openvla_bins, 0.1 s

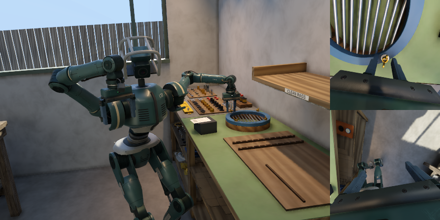R -176 29 1031, 7 96 28, -80 22 -56, 110. L 454 -1 1823, 7 96 28, -100 7 3, 36. Base. Camera 623, -7 -96 -28

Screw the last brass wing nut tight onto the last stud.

128 128 128 128 128 128 255 128 128 128 125 87 116 106 128 128 128
